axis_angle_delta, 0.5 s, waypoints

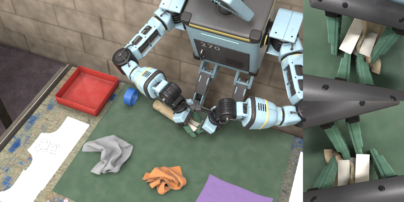R 477 31 870, -1 58 -82, 100 0 -2, 62. L 478 47 873, -1 -49 -87, -100 0 1, 12. Base. Camera 1405 322 2158, -58 -31 -75, -44 90 -3

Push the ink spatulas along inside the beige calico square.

right position: 0.0 0.0 -0.2; rotation: -0.39 -0.04 -0.92 0.2; gripper: 6.2
left position: 0.0 -0.7 -0.1; rotation: -0.97 0.23 0.00 1.5; gripper: 1.2
base: 0.0 0.0 0.0
